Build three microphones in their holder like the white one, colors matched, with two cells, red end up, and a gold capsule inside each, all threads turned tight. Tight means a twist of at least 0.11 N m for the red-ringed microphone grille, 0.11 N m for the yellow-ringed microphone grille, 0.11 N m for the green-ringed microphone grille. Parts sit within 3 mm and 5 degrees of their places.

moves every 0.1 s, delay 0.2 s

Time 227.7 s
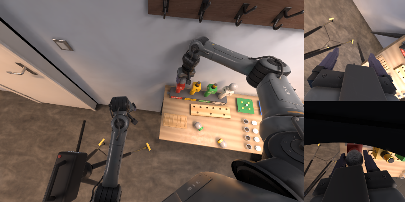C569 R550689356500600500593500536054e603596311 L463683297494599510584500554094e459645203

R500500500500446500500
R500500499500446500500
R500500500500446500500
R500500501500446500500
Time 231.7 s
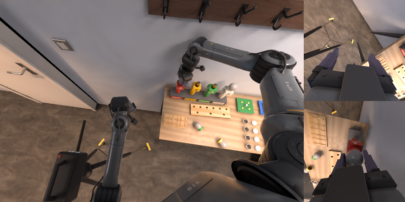C569 R550689356500600500457500591054e602591314 L463684297494599510584500554094e459645203

R500500500500502500500
R501500500500507500500
R500500500500526500497
R500500500500545500500
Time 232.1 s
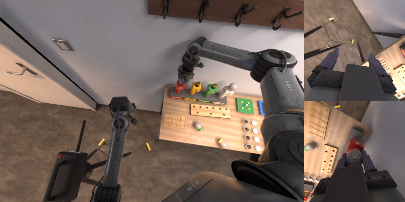C569 R550689356500600500455500589046e602591313 L463684297494599510584500554094e459645203

R500500500500552500500
R500500500500554500500
R500500500500554500500
R500500500500554500500
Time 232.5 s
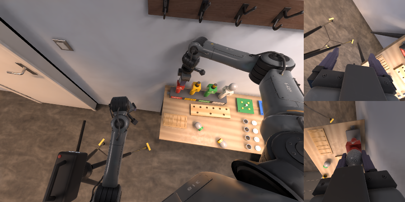C569 R550689356500600500528500596045e603594312 L463684297494599510584500554094e459645203

R500500501500554500500e500503499
R500500501500554500500
R500500500500555500500
R500500500500555500500
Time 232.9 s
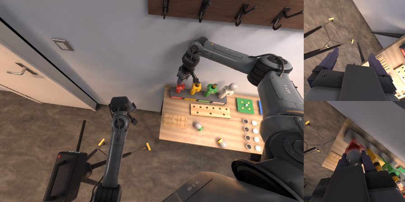C569 R550689356500600500590500544045e602596312 L463684297494599510584500554094e459645203

R500500500500554500500
R500500500500550500500
R500500500500531500500
hold
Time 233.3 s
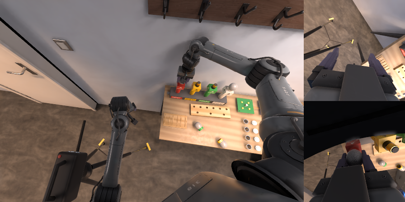C569 R550689356500600500593500464045e602599310 L463683297494599510584500554094e459645203

hold
R500500500500500500500
hold
R500500500500500500509
R500500500500499500500
R500500500500497500500
R500500500500496500500
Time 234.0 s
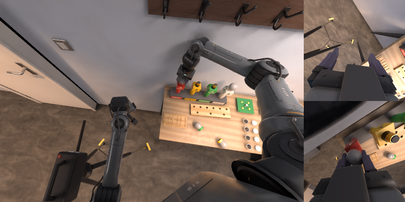C569 R550689356500600500590500456045e602599310 L463683297494599510584500554094e459645203

R500500501500493500500
R500500500500475500500
R500500500500456500500
R500500500500448500500e501491503
